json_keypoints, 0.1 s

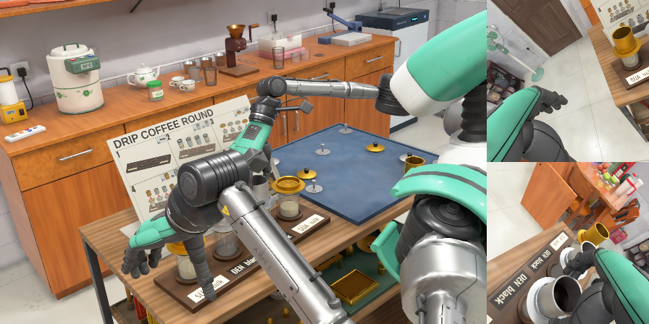R 516 30 153, 0 0 -100, -2 100 0, 64, tips 15 7 125, 24 86 126, 7 86 125, -10 40 64, -21 39 59. L 349 447 243, 0 0 -100, -100 1 0, 96, tips 15 12 123, 21 -106 124, 4 -106 125, -13 -107 122, -28 -104 102. Base. Camera -84 818 685, 56 -70 -43, -80 -60 -7
{"right": {"points": [515.5, 30.6, 272.9, 516.6, -11.4, 153.0, 514.6, 72.2, 152.8], "thumb": [14.8, 7.2, 124.6], "index": [24.1, 85.8, 125.6], "middle": [6.6, 85.8, 125.4], "ring": [-10.0, 40.1, 63.8], "little": [-21.3, 38.6, 58.8]}, "left": {"points": [349.0, 447.0, 363.2, 291.5, 447.4, 243.0, 407.5, 446.4, 243.4], "thumb": [15.1, 12.0, 123.1], "index": [21.1, -105.7, 124.2], "middle": [4.0, -106.3, 125.3], "ring": [-12.5, -106.8, 121.6], "little": [-28.1, -104.4, 102.2]}, "base": [0.0, 0.0, 0.000]}

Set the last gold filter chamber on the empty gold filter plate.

{"right": {"points": [515.0, 30.1, 280.0, 515.8, -11.8, 160.0, 513.9, 72.1, 160.0], "thumb": [15.2, 7.5, 124.6], "index": [24.1, 85.3, 125.6], "middle": [6.5, 85.2, 125.4], "ring": [-10.0, 40.1, 65.8], "little": [-20.7, 38.6, 59.1]}, "left": {"points": [349.0, 446.9, 363.3, 291.5, 447.3, 243.0, 407.4, 446.3, 243.5]}}
